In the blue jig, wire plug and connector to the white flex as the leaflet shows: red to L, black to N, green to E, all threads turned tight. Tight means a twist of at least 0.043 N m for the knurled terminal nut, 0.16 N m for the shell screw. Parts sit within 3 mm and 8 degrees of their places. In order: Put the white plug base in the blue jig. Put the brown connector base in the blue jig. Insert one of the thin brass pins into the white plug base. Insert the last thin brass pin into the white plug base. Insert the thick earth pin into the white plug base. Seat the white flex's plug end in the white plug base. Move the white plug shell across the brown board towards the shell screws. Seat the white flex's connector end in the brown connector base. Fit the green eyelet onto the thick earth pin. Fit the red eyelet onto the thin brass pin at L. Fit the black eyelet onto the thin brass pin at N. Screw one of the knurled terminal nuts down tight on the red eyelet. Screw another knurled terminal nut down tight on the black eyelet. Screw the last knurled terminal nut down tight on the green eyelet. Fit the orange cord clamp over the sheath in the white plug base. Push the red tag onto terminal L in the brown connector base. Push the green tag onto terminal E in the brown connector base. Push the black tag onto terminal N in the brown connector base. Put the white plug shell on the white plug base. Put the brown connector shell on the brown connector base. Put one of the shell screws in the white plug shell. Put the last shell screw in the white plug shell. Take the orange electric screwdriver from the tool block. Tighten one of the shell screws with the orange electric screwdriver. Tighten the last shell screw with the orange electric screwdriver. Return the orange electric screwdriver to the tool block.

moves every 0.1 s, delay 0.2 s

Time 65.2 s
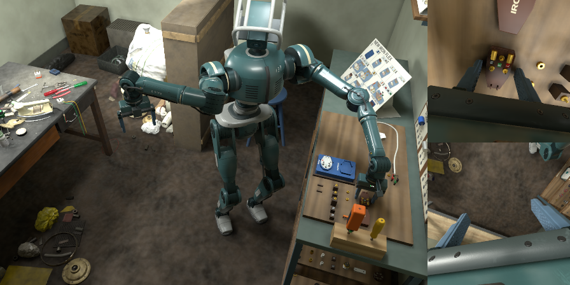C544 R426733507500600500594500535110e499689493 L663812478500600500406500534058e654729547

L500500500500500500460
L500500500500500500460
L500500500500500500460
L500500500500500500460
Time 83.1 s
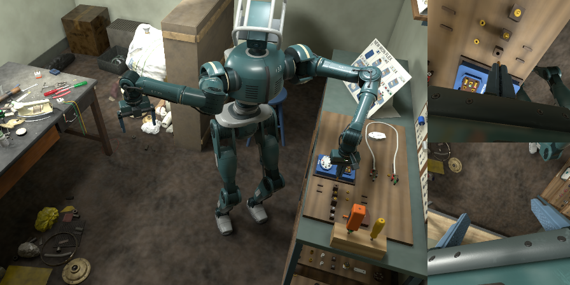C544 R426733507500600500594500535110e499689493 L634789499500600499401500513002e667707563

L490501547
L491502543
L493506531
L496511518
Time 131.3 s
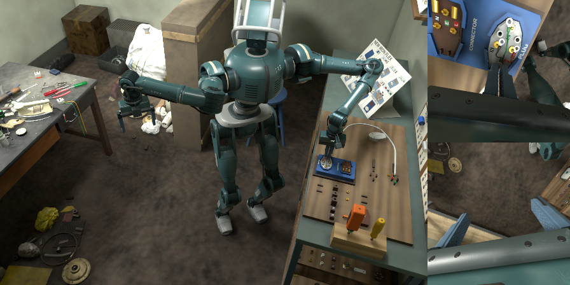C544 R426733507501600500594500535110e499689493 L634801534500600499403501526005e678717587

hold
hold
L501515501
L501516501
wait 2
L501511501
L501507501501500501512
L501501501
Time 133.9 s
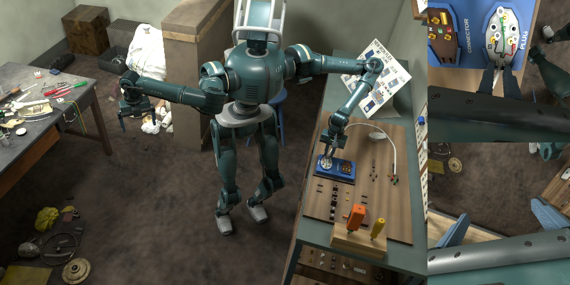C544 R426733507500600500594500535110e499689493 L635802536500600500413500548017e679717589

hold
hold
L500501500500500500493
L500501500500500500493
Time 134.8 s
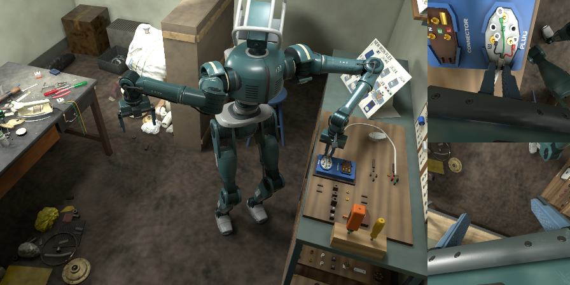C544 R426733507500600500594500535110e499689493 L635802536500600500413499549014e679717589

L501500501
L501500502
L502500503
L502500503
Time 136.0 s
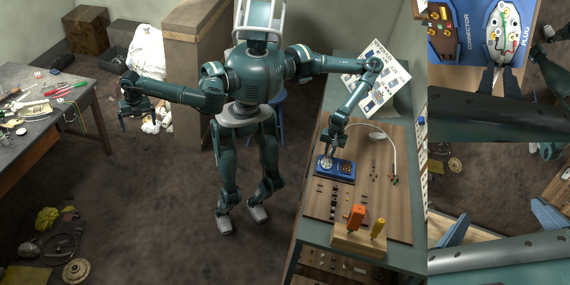C544 R426733507500600500594500535110e499689493 L636802537500600500413500549011e679717591

hold
hold
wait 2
L500496500
L500492500
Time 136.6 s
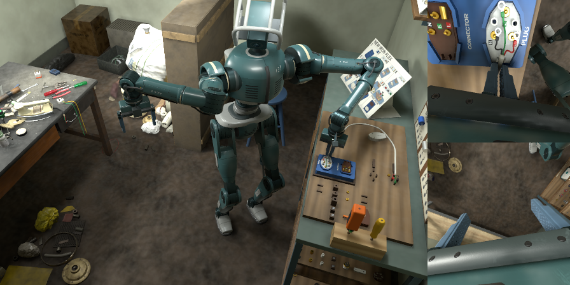C544 R426733507500600500594500535110e499689493 L636802537500600500413500549006e679717591

L500489499
L499488499500498500500
L498488499500494500500
L498488498500490500500
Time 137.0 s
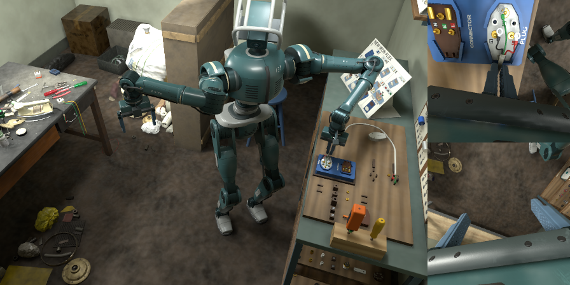C544 R426733507500600500594500535110e499689493 L636798537500600500412500548006e679716592

L498489497500490500500
L498491497500492500500
L499495499501495500500
hold
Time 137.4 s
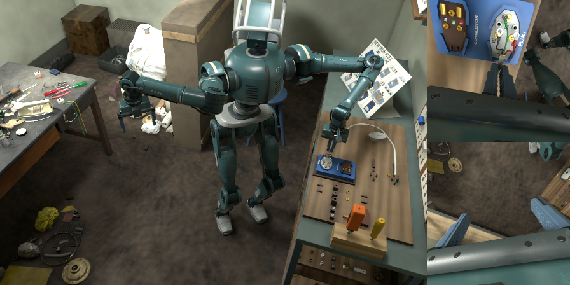C544 R426733507500600500594500535110e499689493 L635793536500600500407500536006e679715592

hold
hold
hold
L499503501500499500500
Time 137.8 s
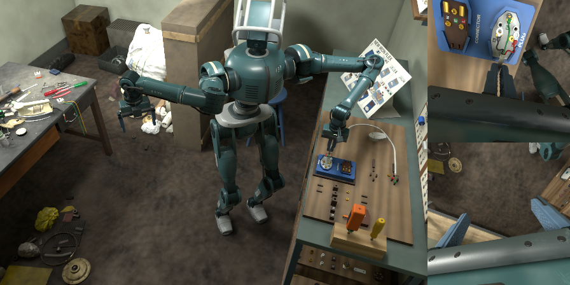C544 R426733507500600500594500535110e499689493 L635793536500600501406500534006e679714592

L498505502
L499507503e501499501
L501508503
L502508503
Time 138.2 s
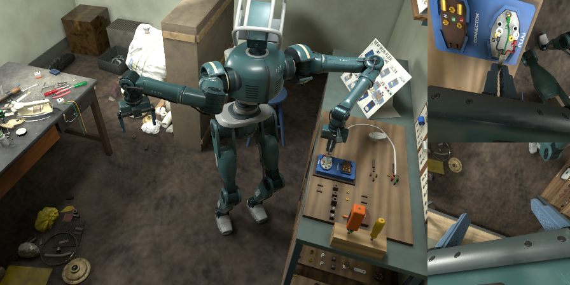C544 R426733507500600500594500535110e499689493 L635795537500600501406500533006e679715591

L502508504
L502506504
L501504504
L501502504
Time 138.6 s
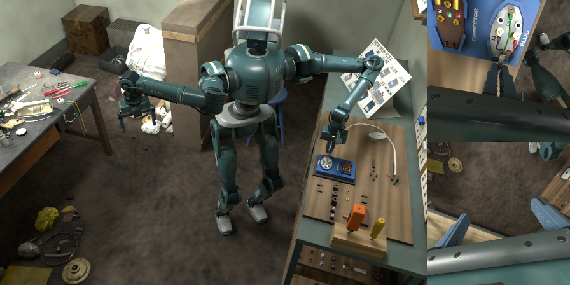C544 R426733507500600500594500535110e499689493 L636798538500600501406500533006e679716592

L501502503
hold
L500501499
L500501498
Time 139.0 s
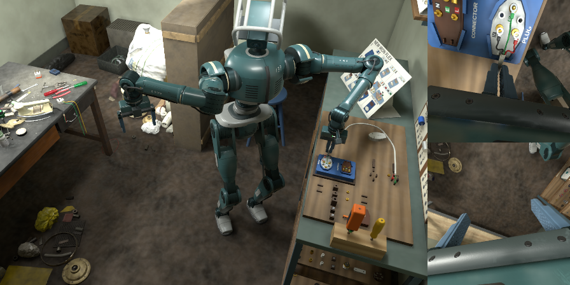C544 R426733507500600500594500535110e499689493 L636799539500600501406500533006e680716593

L500501497
L500501498
L500502499
L500504500
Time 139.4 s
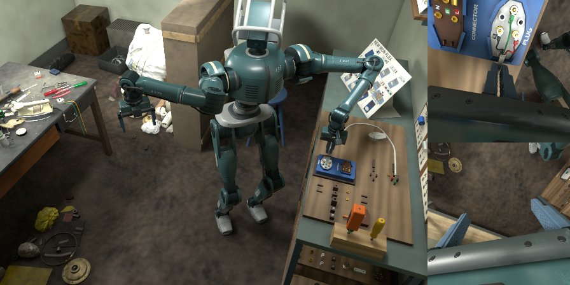C544 R426733507500600500594500535110e499689493 L636799538500600501406500533006e679716592

L500505500
L500505500
L500505500
hold
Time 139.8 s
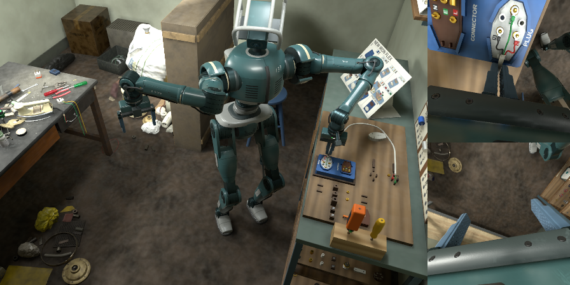C544 R426733507500600500594500535110e499689493 L636801538500600501406500533006e679717592

hold
hold
hold
L500501500500498500500
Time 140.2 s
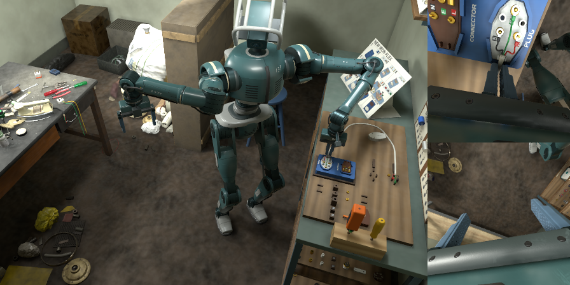C544 R426733507500600500594500535110e499689493 L636802538500600501406500533006e679717592

L501501501500497500500
hold
hold
hold
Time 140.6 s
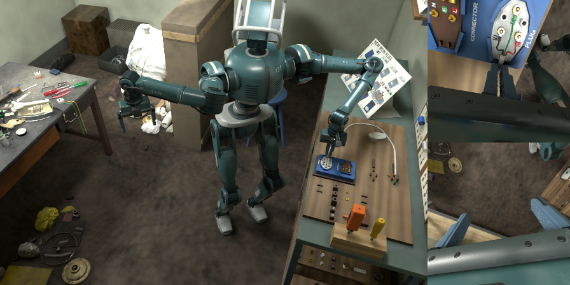C544 R426733507500600500594500535110e499689493 L636802539500600501405500531006e679717592

L500501499500501500500
hold
hold
hold
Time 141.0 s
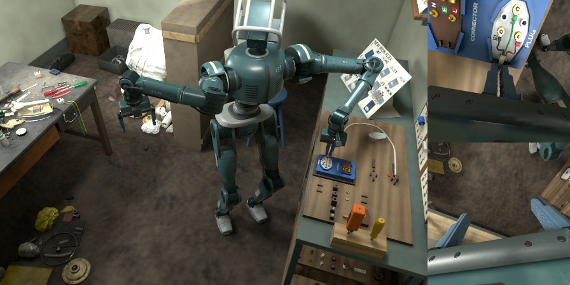C544 R426733507500600500594500535110e499689493 L636802538500600501405500532006e679717592

L500500500500500500514
hold
hold
hold
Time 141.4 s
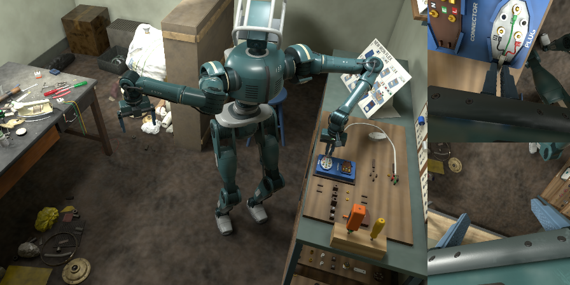C544 R426733507500600500594500535110e499689493 L636802538500600501405500532018e679717592

hold
hold
L500496500
L499491499
L499491496
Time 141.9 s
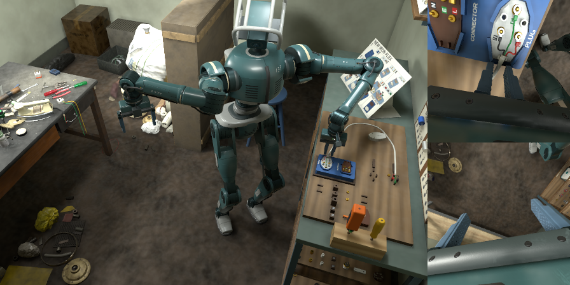C544 R426733507500600500594500535110e499689493 L636802538500600501405500532020e679717592

L498495494500501500500
L499498495
hold
hold
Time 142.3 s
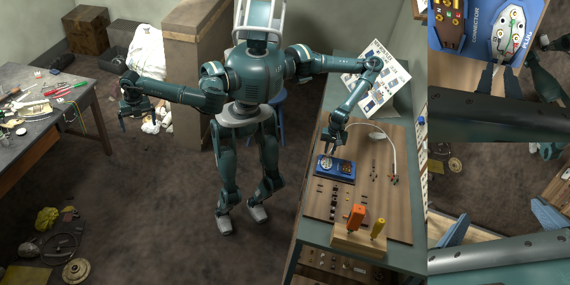C544 R426733507500600500594500535110e499689493 L635799537500600501405500533020e679716591

hold
L498501497499504500500
L497501493500509500500
L497501492500509500500
L498500494500507500500
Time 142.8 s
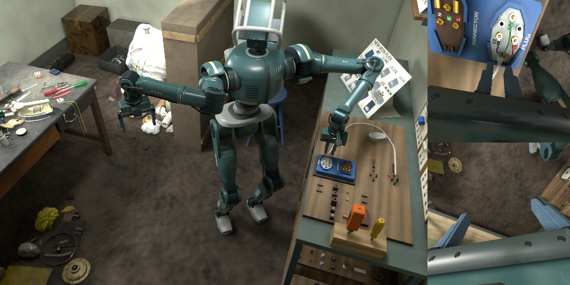C544 R426733507500600500594500535110e499689493 L635799535500600500408500538020e679716589

L498500497500504500500
L499500499
hold
L500500500500500500487
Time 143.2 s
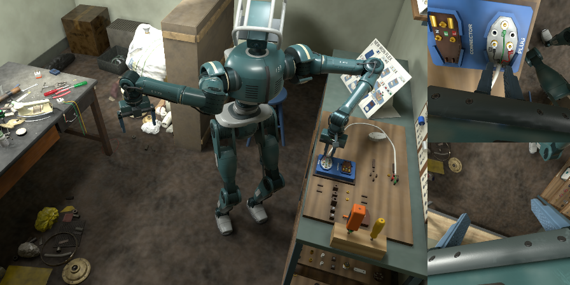C544 R426733507500600500594500535110e499689493 L634799534500600500410500544020e678716587

hold
hold
hold
hold
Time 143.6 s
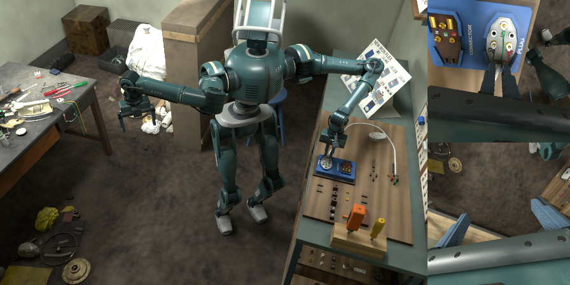C544 R426733507500600500594500535110e499689493 L634799534500600500410500544004e678716587

hold
L500502500
L500504500
L500505500e501498500
L500504500e500499499
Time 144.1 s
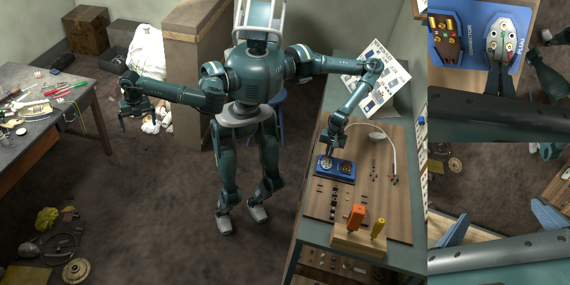C544 R426733507500600500594500535110e499689493 L634800534500600500410500545004e678717587

L501503501e501499501
L501504501500499500500
L501504501500496500500
L500504501500492500500
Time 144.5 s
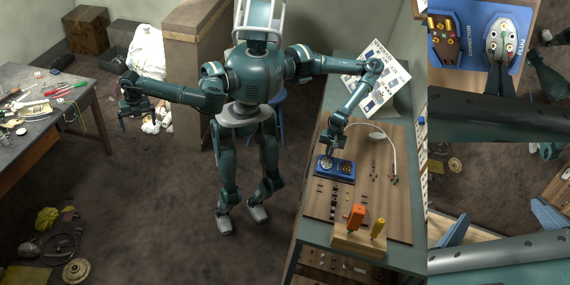C544 R426733507500600500594500535110e499688493 L634800533500600500410500544004e678716587

L500504501501490500500
L500504501501491501500
L500505501500494501500
L501507501
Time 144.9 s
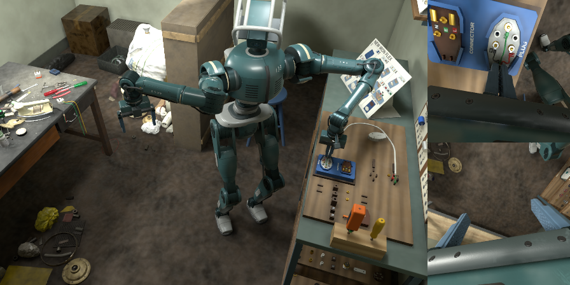C544 R426733507500600500594500535110e499689493 L634800533500600500406500533004e678717587

L501509501
L501510501501500500500
hold
hold
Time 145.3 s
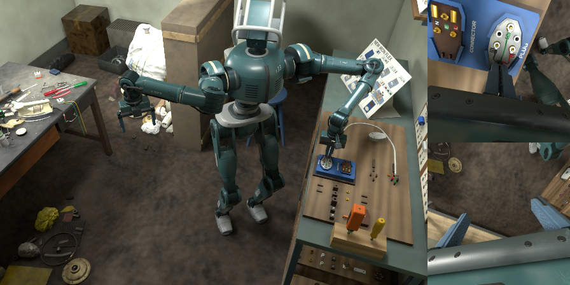C544 R426733507501600500594500535110e499688493 L634801533500600499405500531004e678717587

hold
hold
hold
hold
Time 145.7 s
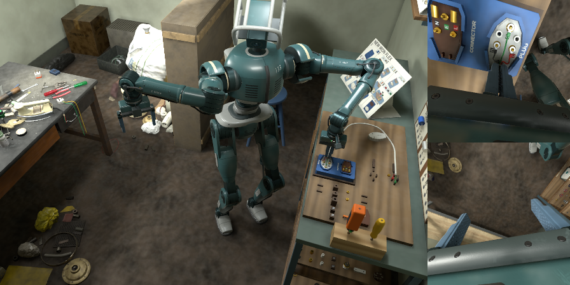C544 R426733507501600500594500535110e499689493 L634801533500600500405500531004e678717587

hold
L501499501
L504488503500501500540
L516482509500508500540
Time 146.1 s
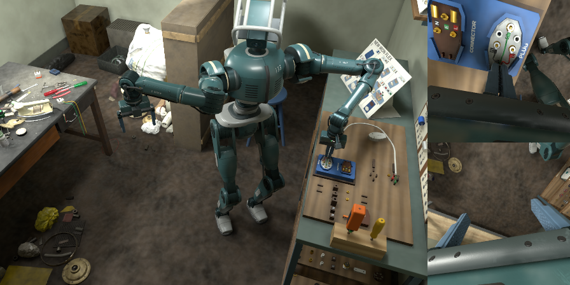C544 R426733507500600500594500535110e499689493 L634801534500600500405500531004e678717587

L530483518500515500540
L541491524500520500540
L546497527500523499533
L548500528501524499500
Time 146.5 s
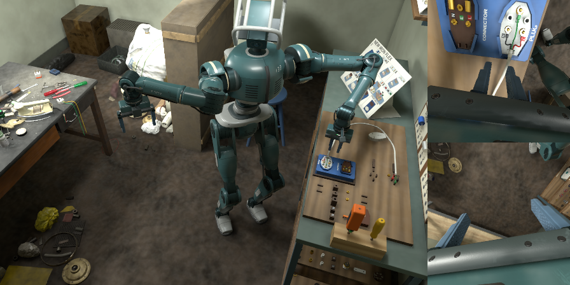C544 R426733507500600500594500535110e499688493 L645794540499600500412500548036e680716602

L547500528501524499500
L547500528500524499500
L548500528500525499500
L547500528501525500500
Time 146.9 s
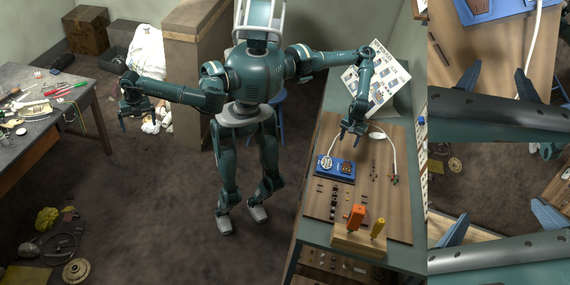C544 R426733507500600500594500535110e499688493 L665794552500600500434500575060e678719623

L547500527501524500500e489509528
L547501527501524499500e489510524
L547501527500524499500
L547500528500525499500
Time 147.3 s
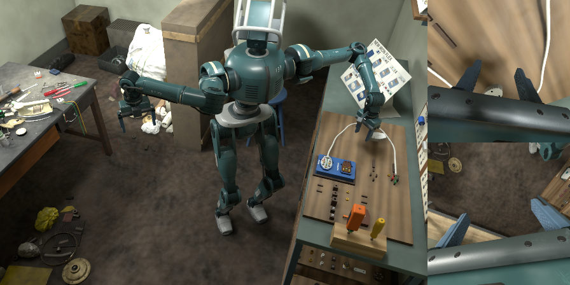C544 R426733507500600500594500535110e499689493 L685794564500600500465500594060e674723636

L546501528501524499500
L541505524501521499500
L533510519500518500500
L520516511500511500500
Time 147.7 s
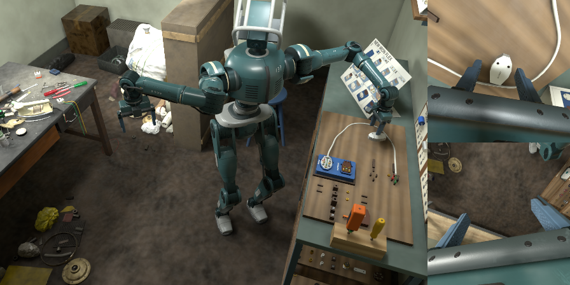C544 R426733507500600500594500535110e499689493 L706796576500600500501500600060e672724641

L507519503
L501517500
L499513500
L500507500
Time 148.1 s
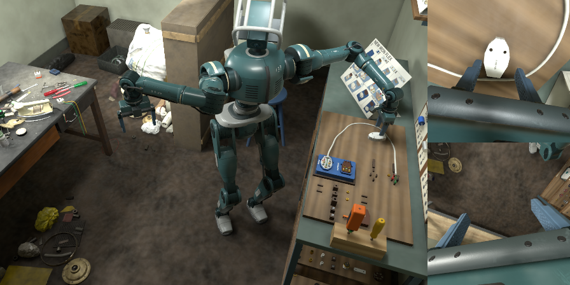C544 R426733507500600500594500535110e499689493 L709802578499600500507500600060e673723639

hold
hold
hold
L498503498500497499500
L497507496500495499500
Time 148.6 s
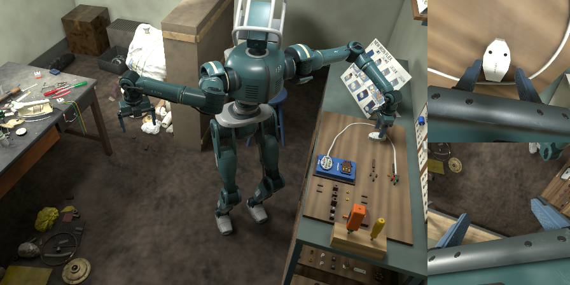C544 R426733507500600500594500535110e499689493 L709804578500600500507500600060e673723638

L497510496500496500500
L499510497
L500509499
L500508500
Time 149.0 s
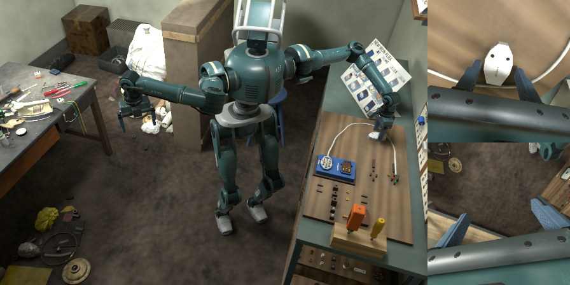C544 R426733507500600500594500535110e499689493 L708807577500600500502500600060e674722636

L500505500
hold
hold
L500500500500500500460
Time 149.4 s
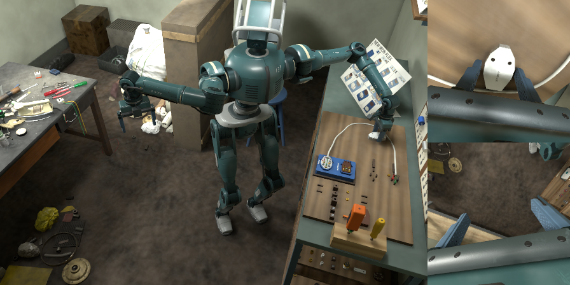C544 R426733507500600500594500535110e499689493 L708810576500600500502500600060e674722635

L500500500500500500460
L500500500500500500460
L500500499500500500490
L500500499500500500490
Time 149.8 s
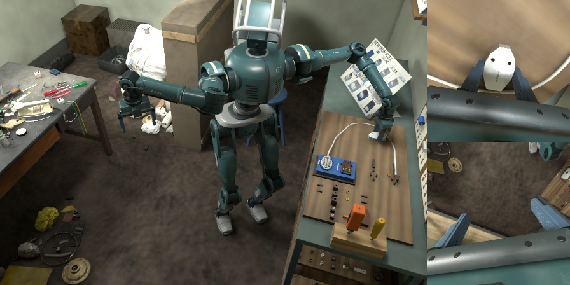C544 R426733507500600500594500535110e499689493 L708810577500600500502500600050e674722635

L500500500500500500490
hold
hold
hold
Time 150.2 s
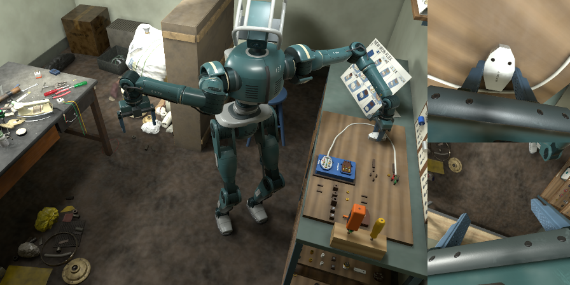C544 R426733507500600500594500535110e499689493 L708810576500600500502500600049e674722635

hold
hold
L500488500
L499476499
L494466495500499500500
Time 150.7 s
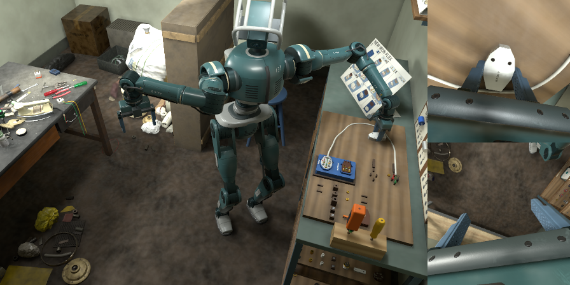C544 R426733507500600500594500535110e499689493 L708809576500600500502500600049e674722636

L488463490500497500500
L478472478500492500500
L468486466500487500500
L462496460500485500500
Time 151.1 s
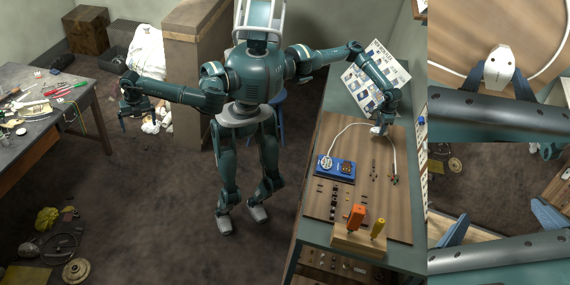C544 R426733507500600500594500535110e499689493 L703794572501600500496500600049e673722638

L461499459500485501500
L461500459500485501500
L460500459499485501500
L460500459499485500500
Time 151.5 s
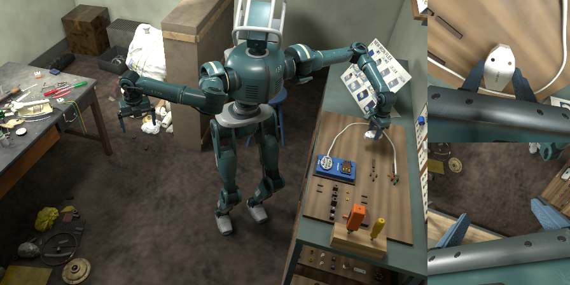C544 R426733507500600500594500535110e499689493 L689793557500600501477500597049e678720626

Re501500500 L460500460500485500500e507491456
L460500459500485501500e504489452
L461499459499485501500
L460500460499485501500
